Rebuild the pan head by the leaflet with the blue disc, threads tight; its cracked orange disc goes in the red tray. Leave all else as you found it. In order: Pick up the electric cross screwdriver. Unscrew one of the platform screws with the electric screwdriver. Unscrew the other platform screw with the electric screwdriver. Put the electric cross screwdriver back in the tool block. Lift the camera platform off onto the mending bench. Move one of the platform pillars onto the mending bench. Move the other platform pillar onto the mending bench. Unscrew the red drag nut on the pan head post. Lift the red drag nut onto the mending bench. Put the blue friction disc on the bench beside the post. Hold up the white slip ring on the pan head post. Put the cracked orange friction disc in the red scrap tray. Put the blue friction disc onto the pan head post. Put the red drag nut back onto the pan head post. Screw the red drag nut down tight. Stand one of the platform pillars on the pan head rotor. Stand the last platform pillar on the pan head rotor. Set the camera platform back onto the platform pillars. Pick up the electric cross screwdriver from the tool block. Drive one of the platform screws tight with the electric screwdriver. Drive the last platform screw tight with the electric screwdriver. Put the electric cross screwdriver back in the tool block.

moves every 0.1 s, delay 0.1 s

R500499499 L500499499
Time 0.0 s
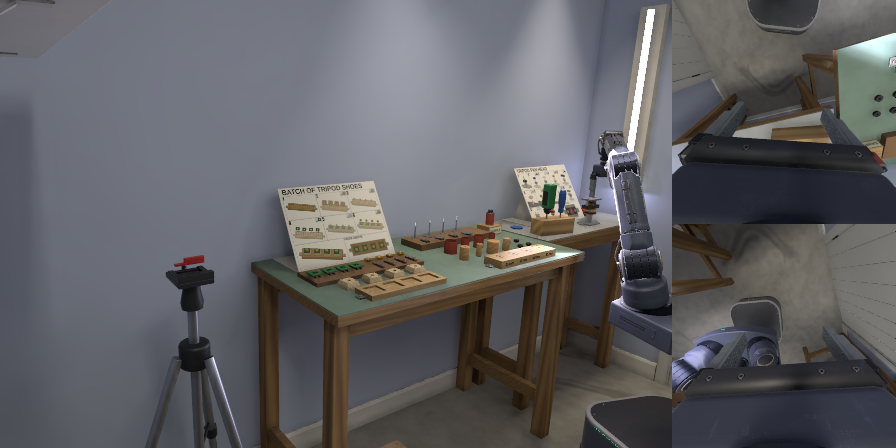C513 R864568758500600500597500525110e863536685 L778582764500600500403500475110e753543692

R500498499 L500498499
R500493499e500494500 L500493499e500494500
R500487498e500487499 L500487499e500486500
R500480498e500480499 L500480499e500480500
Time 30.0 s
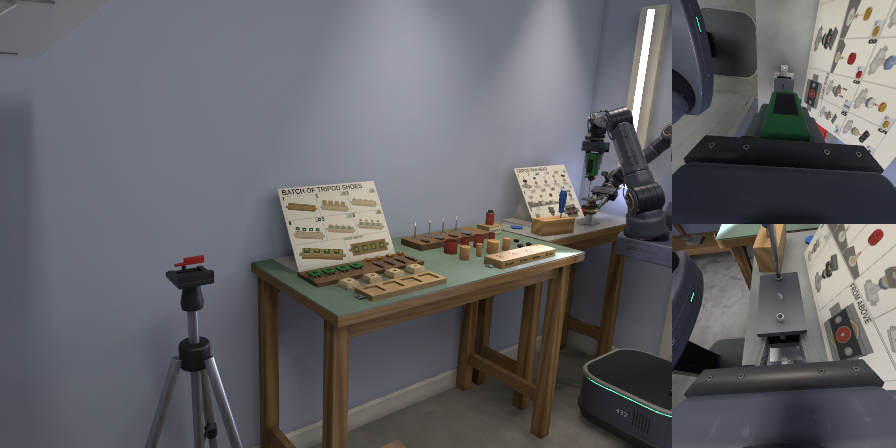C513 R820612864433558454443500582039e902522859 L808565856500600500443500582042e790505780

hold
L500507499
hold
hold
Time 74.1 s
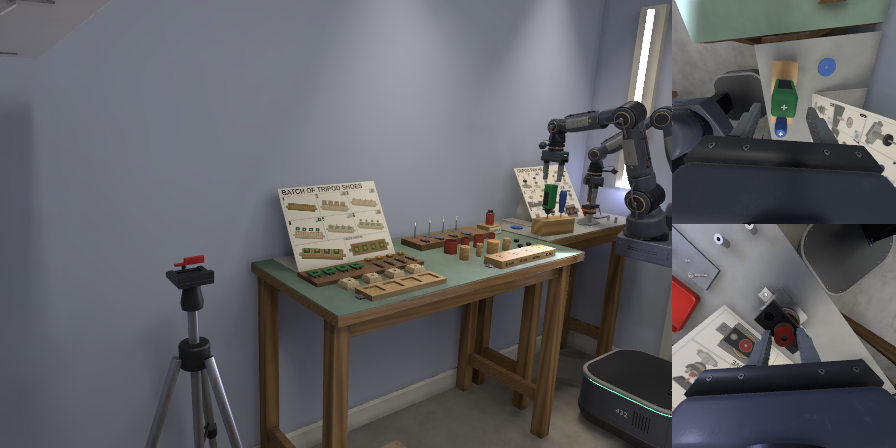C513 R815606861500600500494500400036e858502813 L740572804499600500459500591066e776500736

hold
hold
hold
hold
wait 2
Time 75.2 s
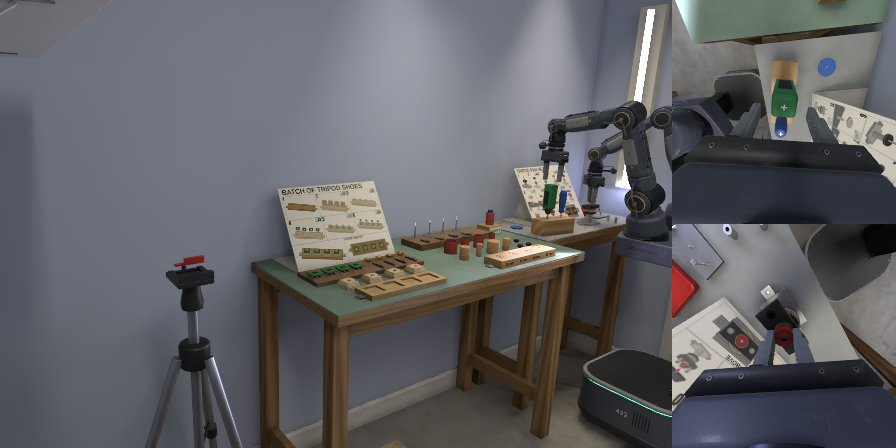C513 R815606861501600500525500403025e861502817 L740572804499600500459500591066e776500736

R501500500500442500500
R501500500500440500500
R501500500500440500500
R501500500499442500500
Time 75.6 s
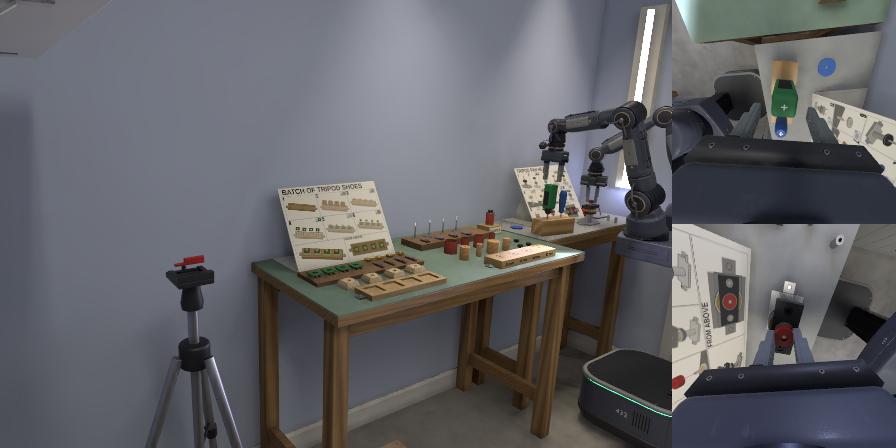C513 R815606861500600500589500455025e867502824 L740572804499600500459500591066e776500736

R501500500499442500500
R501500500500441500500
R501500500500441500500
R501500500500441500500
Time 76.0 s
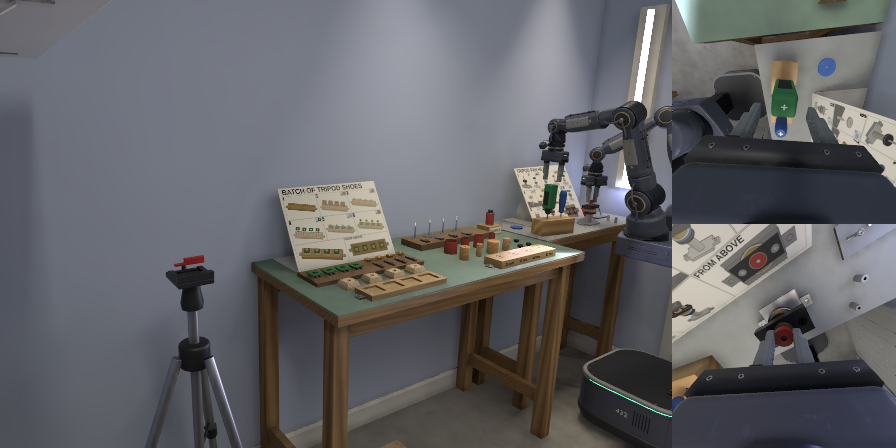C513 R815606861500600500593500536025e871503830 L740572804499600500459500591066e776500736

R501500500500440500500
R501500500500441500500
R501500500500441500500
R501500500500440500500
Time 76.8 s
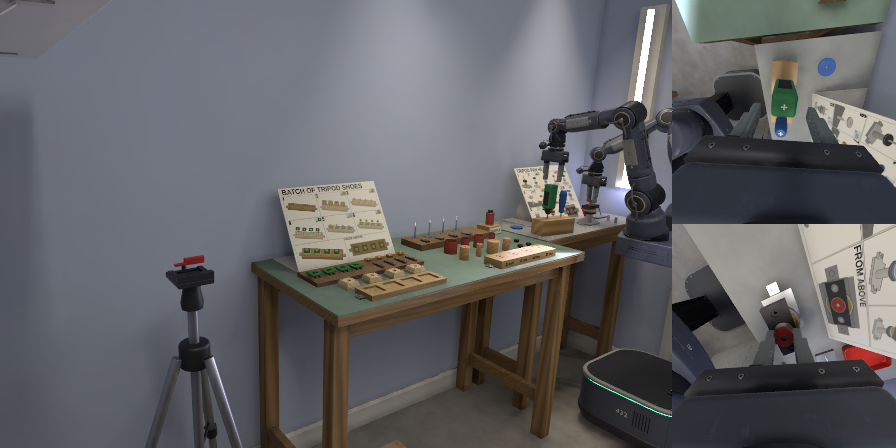C513 R815606861500600500462500593025e878506839 L740572804499600500459500591066e776500736

R501500499500440500500
R501500499500441500500
R501500499500441500500
R501500499500441500500
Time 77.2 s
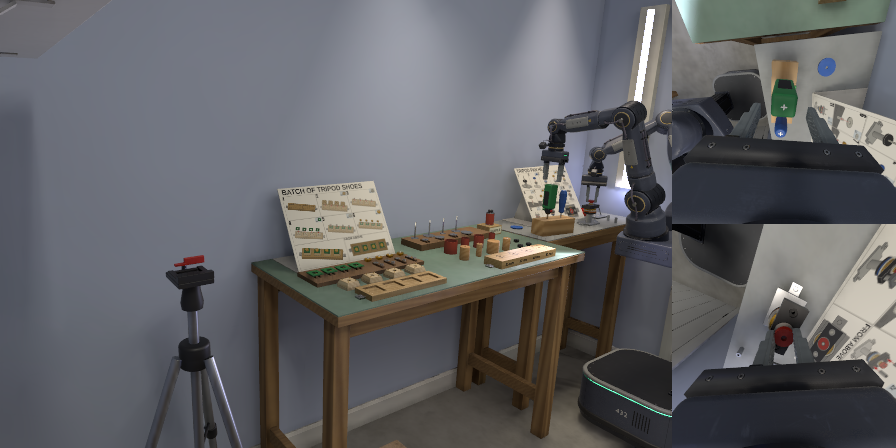C513 R815605861500600500405500533025e880508842 L740572804499600500459500591066e776500736

R501500499500441500500
R501500499500441500500
R501500499500453500500
R501500499500475500500
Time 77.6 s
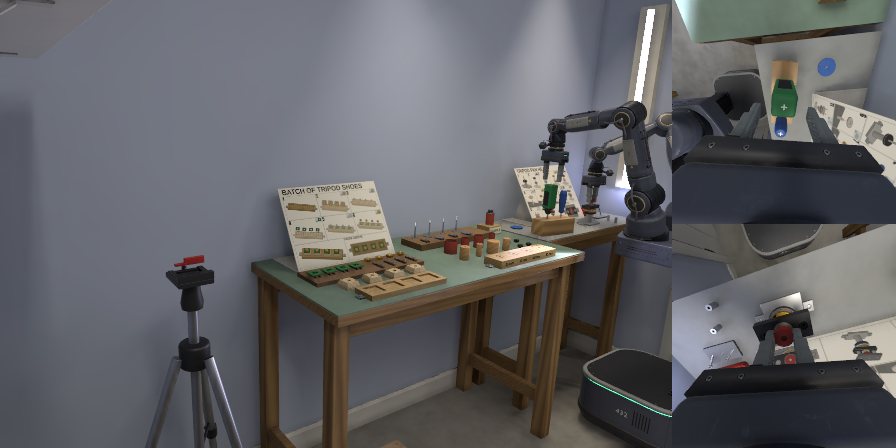C513 R815605861500600500417500444025e883511848 L740572804499600500459500591066e776500736

hold
hold
R501500499500500500511
hold
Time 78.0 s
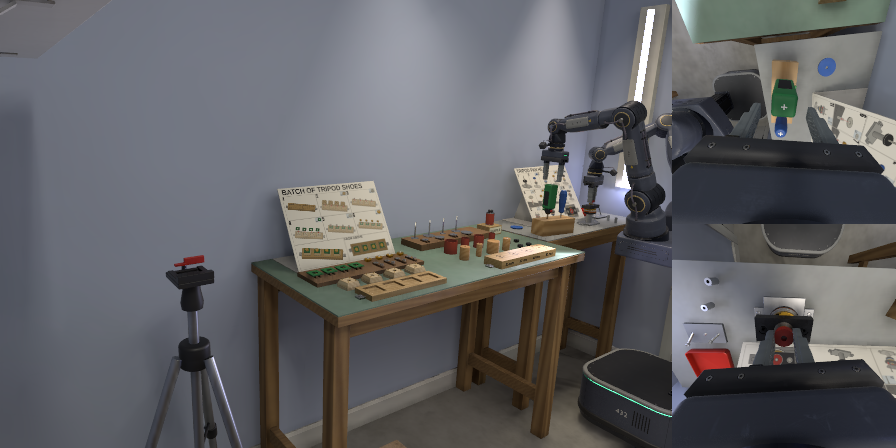C513 R815605861500600500425500434025e884511848 L740572804499600500459500591066e776500736

hold
hold
R501499500500504500500
R501499500500524500500
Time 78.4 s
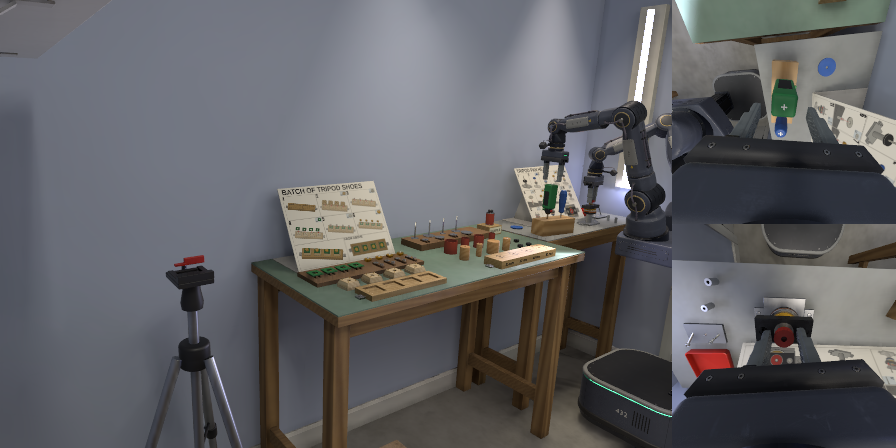C513 R815606861500600500425500434036e884511848 L740572804499600500459500591066e776500736

R500499500500545500500
R500499499500556500500
R501499499500559500500
R501499499501560500500
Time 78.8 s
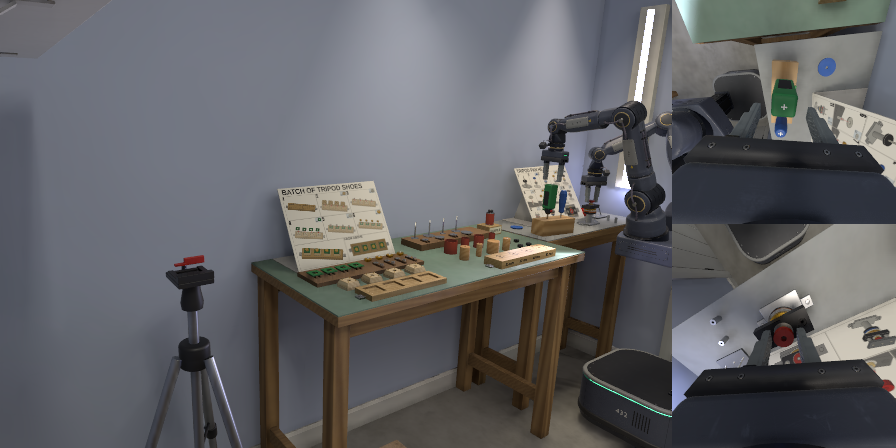C513 R815605861500600500400500502036e881509844 L740572804499600500459500591066e776500736

R501499500501559500500
R501500499500560500500
R501500500500560500500
R501499500500560500500
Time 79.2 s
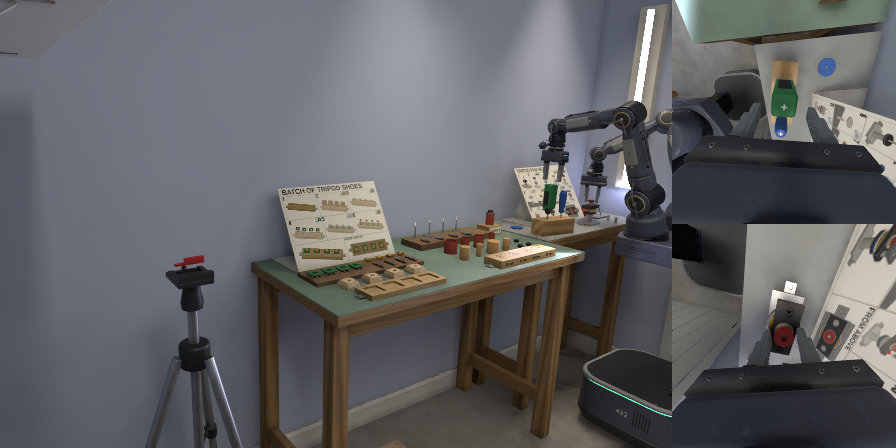C513 R815606861500600500435500576036e878506840 L740572804499600500459500591066e776500736

R501499500500558500500
R501499499500559500500
R501499499500559500500
R501499499500558500500
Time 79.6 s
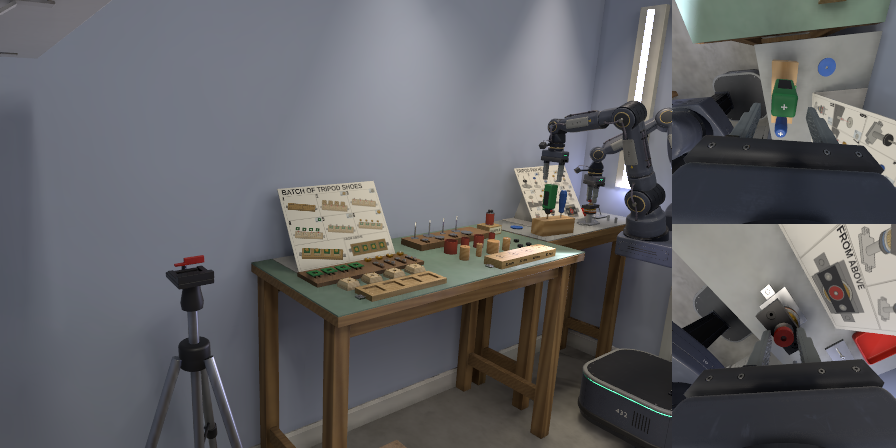C513 R815605861500600500504500600036e876505836 L740572804499600500459500591066e776500736

R501500499500558500500
R501500499500559500500
R501500500500559500500
R501499500500560500500e487497485
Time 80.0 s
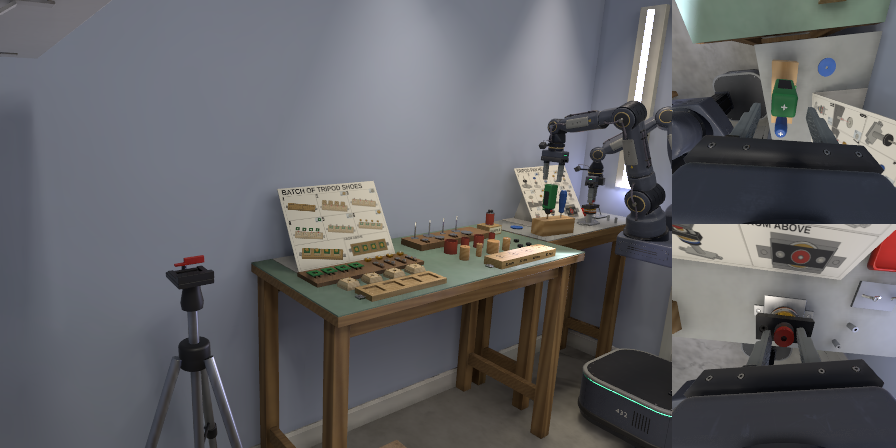C513 R815606861500600500583500556036e872503831 L740572804499600500459500591066e776500736

R500499499500560500500
R500499499500558500500
R501500500500559500500
R501500500500559500500
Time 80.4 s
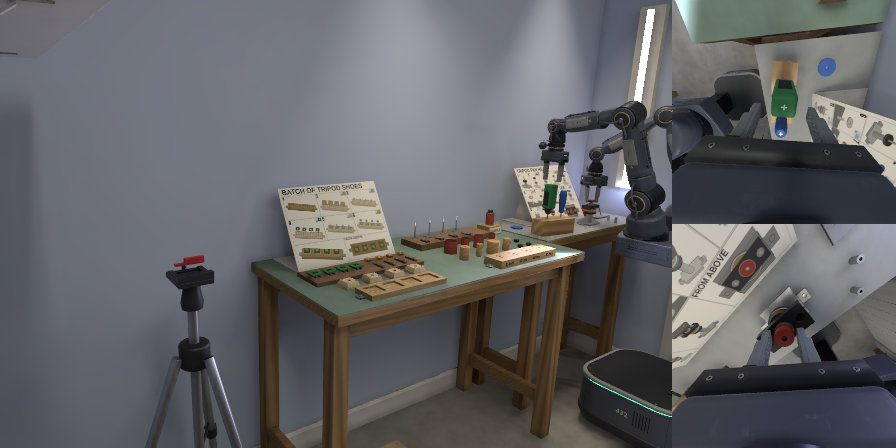C513 R815605861500600500597500475036e867502824 L740572804499600500459500591066e776500736

R501500499501560500500
R501499499501558500500
R501499499500559500500
R501499500500559500500
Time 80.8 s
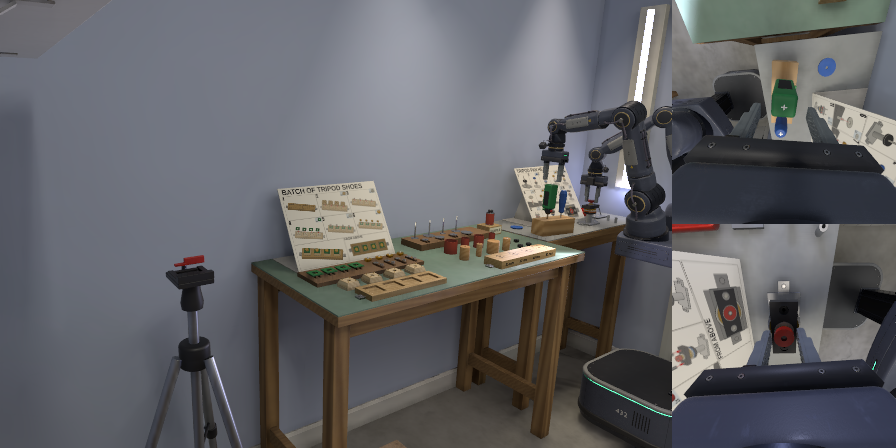C513 R815606861500600500544500410036e862501818 L740572804499600500459500591066e776500736

R501499500500554500500
R501500499500535500500
R501500499500515500500
hold
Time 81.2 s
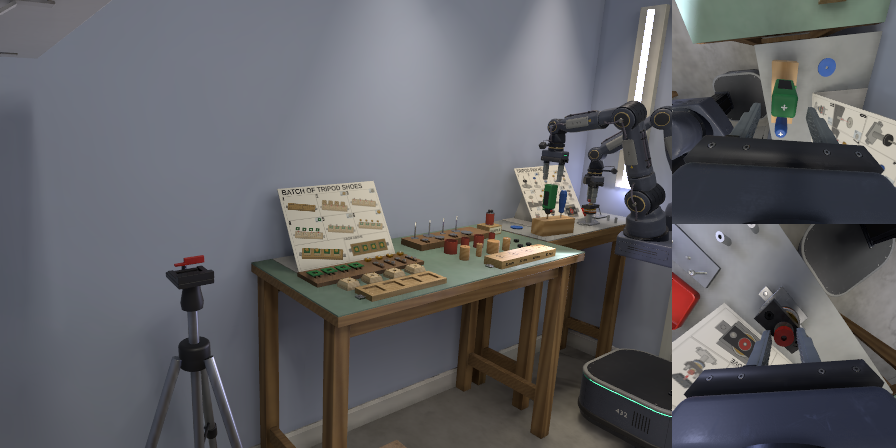C513 R814606861500600500493500400036e858502813 L739572804499600500459500591066e776500736

hold
R502499500500499500480
hold
hold
hold
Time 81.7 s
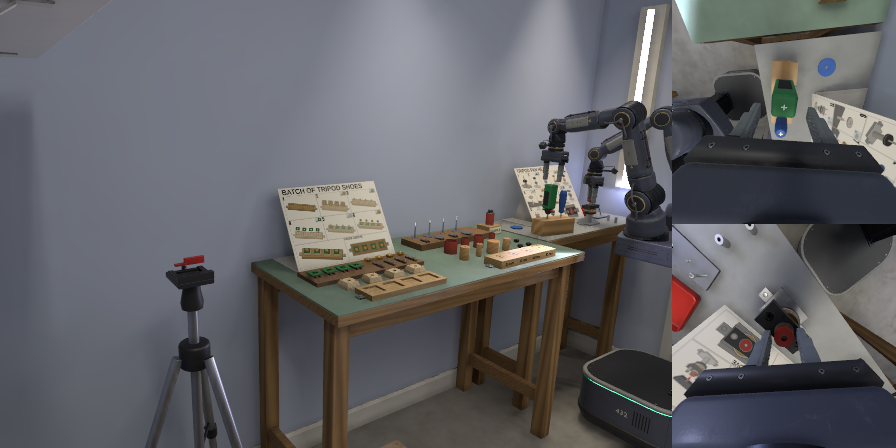C513 R815605861500600500494500400028e858502813 L740572804499600500459500591066e776500736

hold
hold
R501500499500496500500
R501500499500477500500
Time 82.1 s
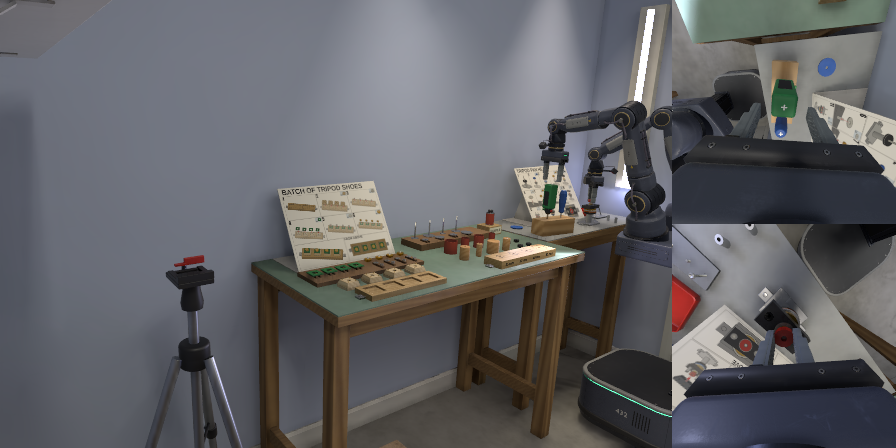C513 R815605861500600500494500400025e858502813 L739572804499600500459500591066e776500736

R501500499500455500500
R501500499500443500500
R501500499500440500500
R501500499500440500500
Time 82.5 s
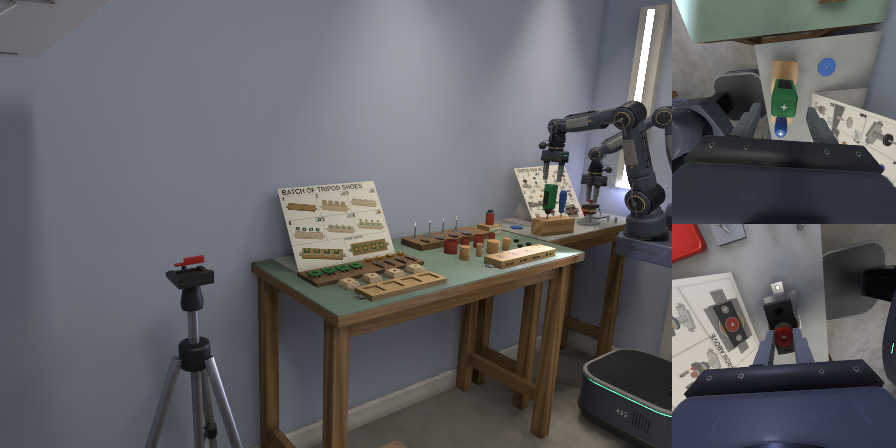C513 R815605861501600500562500422025e863501819 L740572804499600500459500591066e776500736

R501500499500440500500
R501500499499442500500
R501500499499441500500
R501500499499442500500
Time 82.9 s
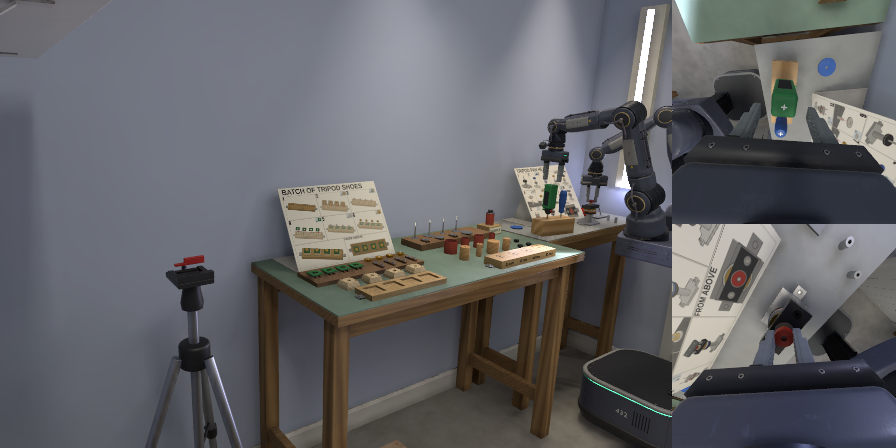C513 R815605861500600500599500485025e868502824 L740572804499600500459500591066e776500736

R501500499499441500500
R501500499500440500500
R501500499500441500500
R501500499499441500500
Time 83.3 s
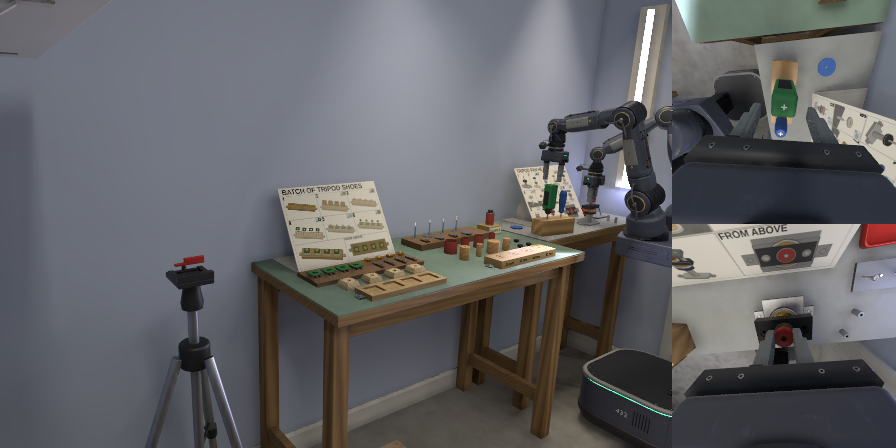C513 R815605861500600501577500564025e872503830 L740572804499600500459500591066e776500736

R501500499500441500500
R501500499500441500500
R501500499500441500500
R501500499500441500500
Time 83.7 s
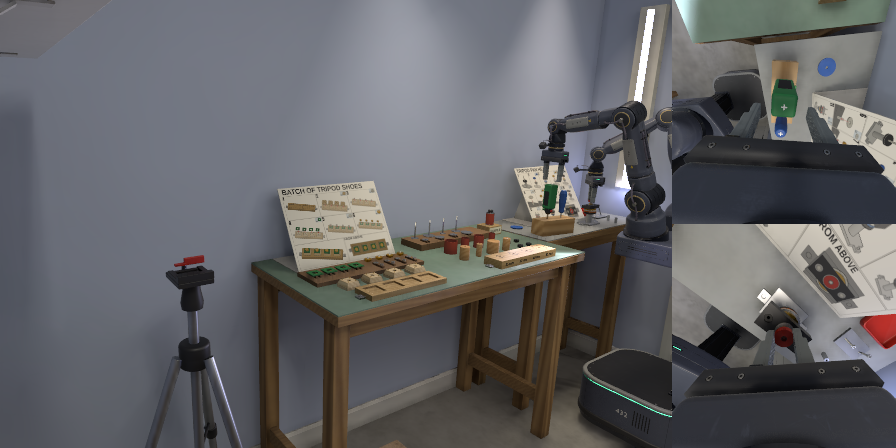C513 R815605861500600500493500600025e877505836 L740572804499600500459500591066e776500736

R501500500500441500500
R501500500500440500500
R501500500500440500500
R501500500500440500500
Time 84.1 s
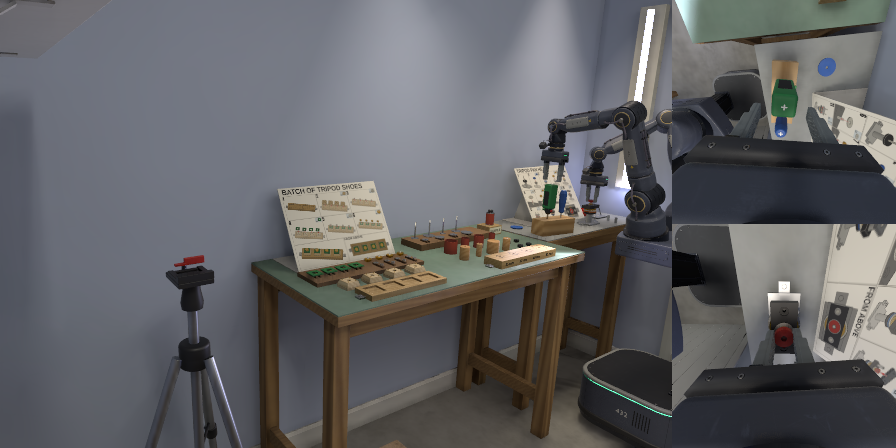C513 R815605861500600500427500568025e879506840 L740572804499600500459500591066e776500736

R501500500500442500500
R501500500500440500500
R501500500500441500500
R501500500500441500500
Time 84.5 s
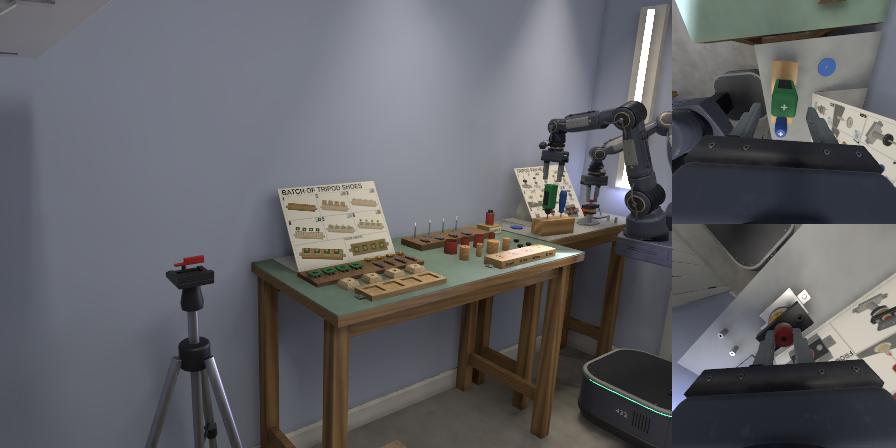C513 R815605861500600500402500481025e882510846 L740572804499600500459500591066e776500736

R501500500500445500500
R501500500500464500500
R501500500500485500500
hold
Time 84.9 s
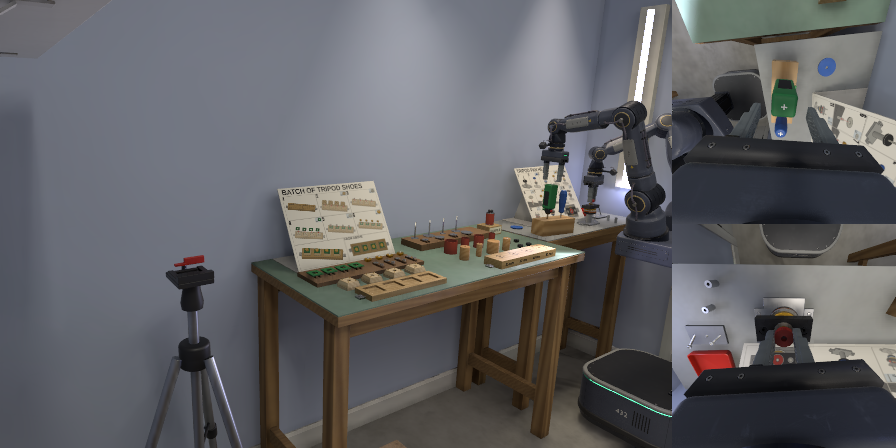C513 R815605861500600500425500434025e884512849 L740572804499600500459500591066e776500736

hold
R501500500500500500511
hold
hold
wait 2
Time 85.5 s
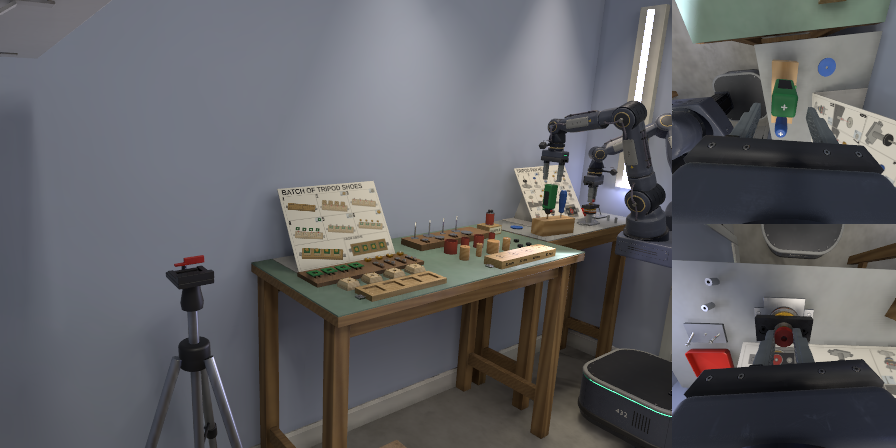C513 R815605861500600500425500433036e884512849 L740572804499600500459500591066e776500736

hold
R500499498500504500500
R500499499500522500500
R501499499501542500500
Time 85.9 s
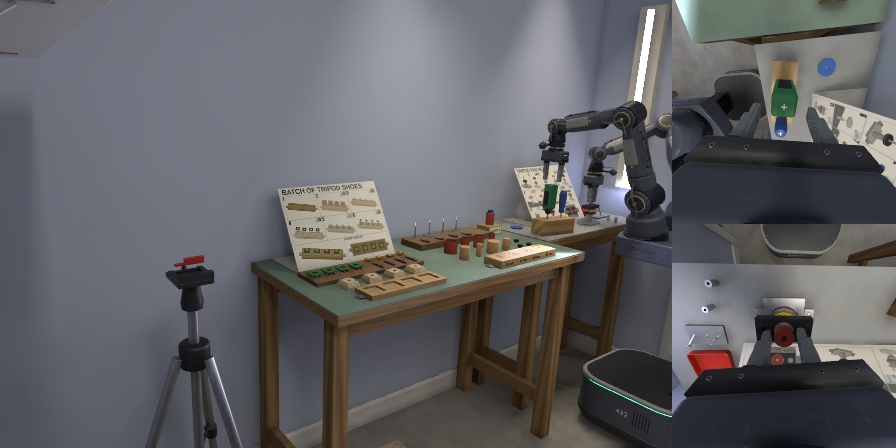C513 R815605861500600499422500437036e884512849 L740572804499600500459500591066e776500736

R501499499501553500500
R501499499500554500500
R500499500500554501500
R501499500500556500500
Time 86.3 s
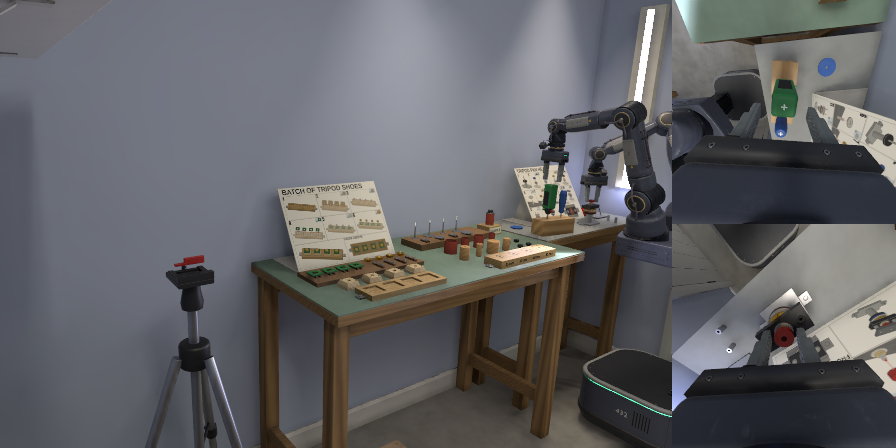C513 R815605861500600500401500516036e881508844 L740572804499600500459500591066e776500736

R501500499500554500500
R501500499500554500500e491494487
R501499499500554500500
R501499499500555500500
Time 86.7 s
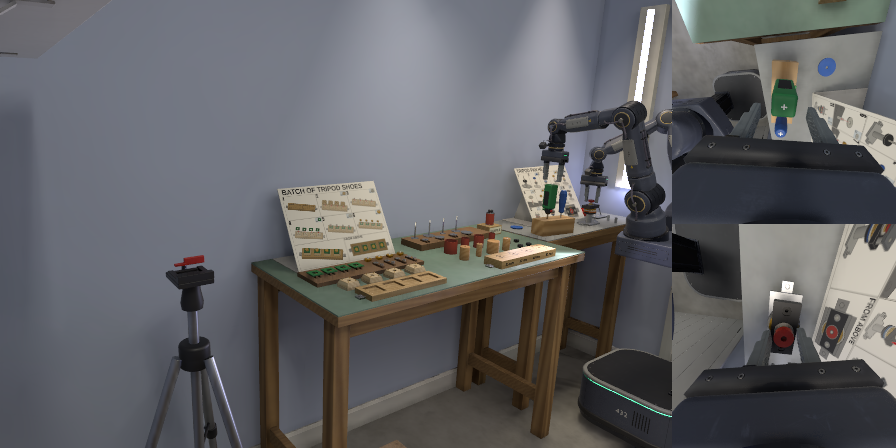C513 R815605861500600500434500575036e879507840 L740572804499600499459500591066e776500736

R501499500500555500500
R501499500500556500500
R501499499500555500500
R501500499500554500500
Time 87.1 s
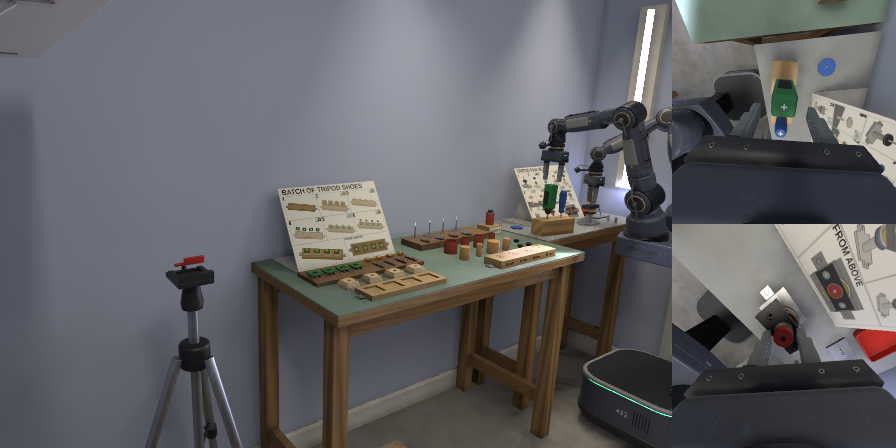C513 R815605861500600500507500600036e876505836 L740572804499600500459500591066e776500736

R501500499500555500500
R501499500500554500500
R501499499500555500500
R500499499500555500500
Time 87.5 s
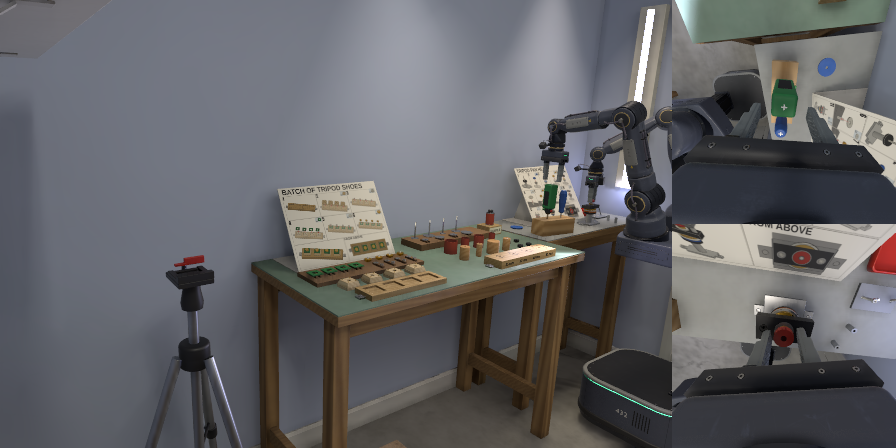C513 R815605861500600500575500566036e873503831 L740572804499600500459500591066e776500736

R501500499500554500500
R501500500500552500500
R501500500500533500500
R501499500500513500500
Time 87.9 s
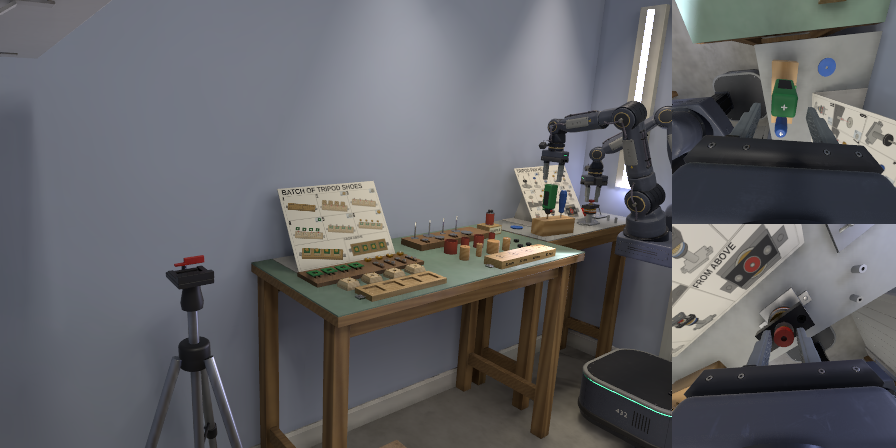C513 R815605861500600500600500498036e870502827 L740572804499600500459500591066e776500736

R501499499500502500500
hold
hold
R501500500500500500480
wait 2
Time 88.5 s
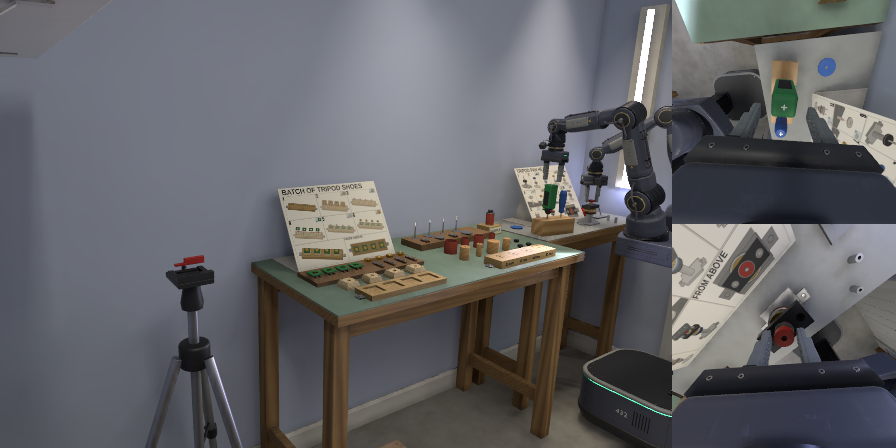C513 R815605861500600500600500493036e869502826 L740572804499600500459500591066e776500736

R501499499
hold
hold
R501499499500496500500
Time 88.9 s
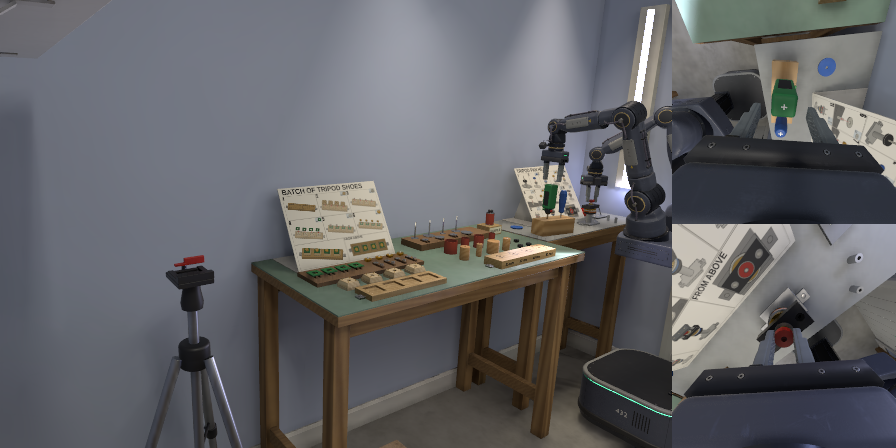C513 R815605861500600500600500493025e869502826 L740572804499600500459500591066e776500736

R501499499500478500500
R501499499500458500500
R501499499500448500500
R501498499500445500500
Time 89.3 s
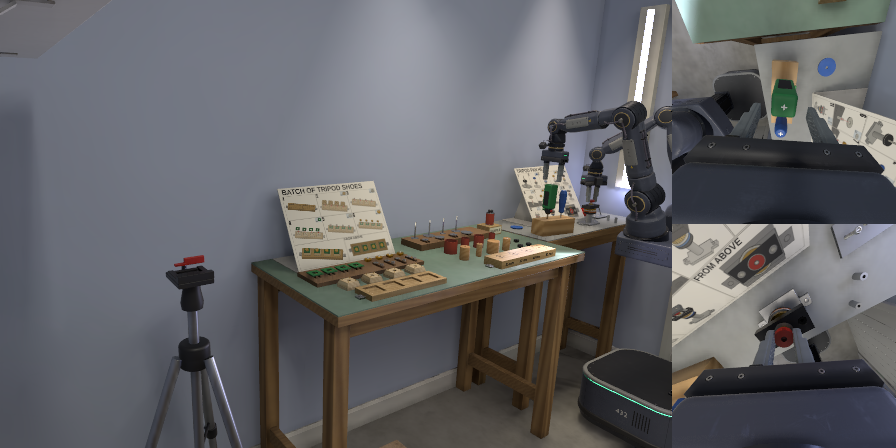C513 R815605861500600500595499532025e871503829 L740572804499600500459500591066e776500736

R501498499500444500500
R501498499500444500500
R501498499500444500500
R501498499499444500500
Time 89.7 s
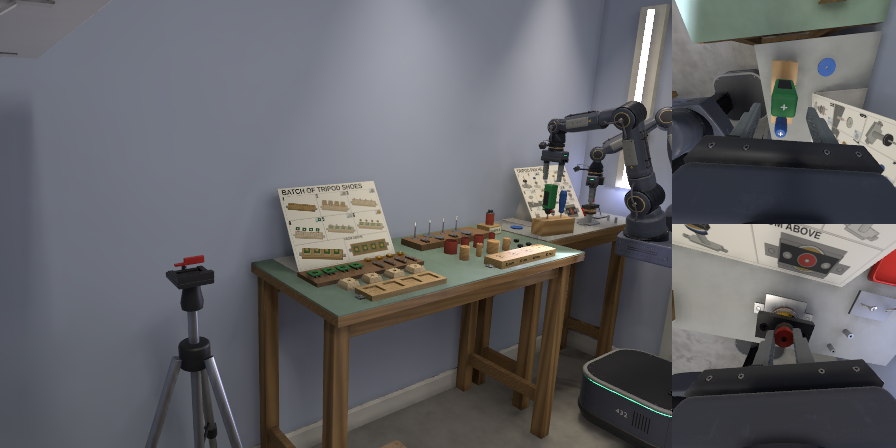C513 R815605861500600500544499590025e875504834 L740572804499600500459500591066e776500736

R501498499499446500500
R501498499500445500500
R501498500500445500500
R501497500499444500500
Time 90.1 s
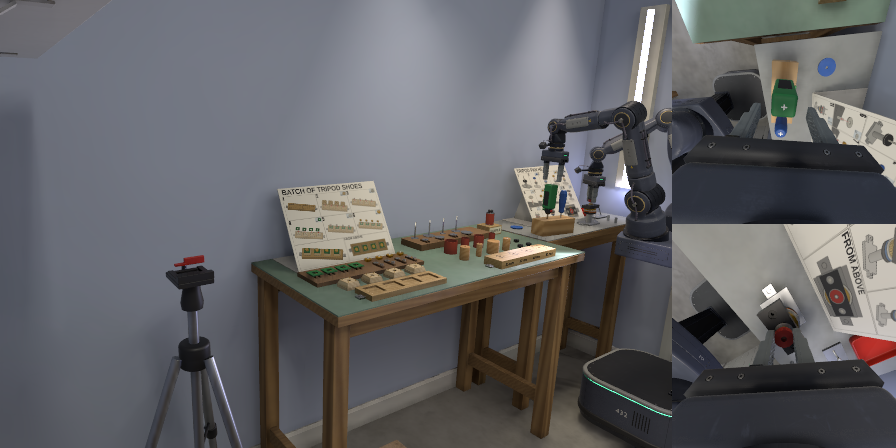C513 R815605861500600500468500595025e878506838 L740572804499600500459500591066e776500736

R501497500500445500500
R501497500500445500500
R501497500500446500500
R501497500500446500500
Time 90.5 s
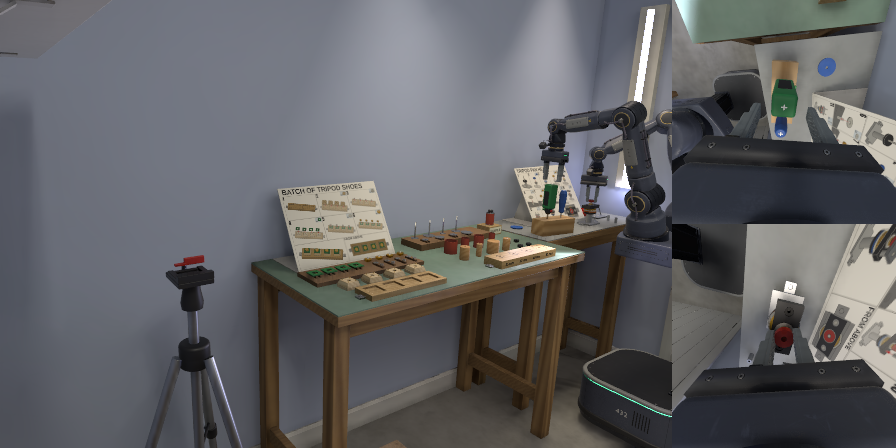C513 R815605861500600500410500544025e881508843 L740572804499600500459500591066e776500736

R501497500500445500500
R501497500500445500500
R501497500500445500500
R501497500500449500500
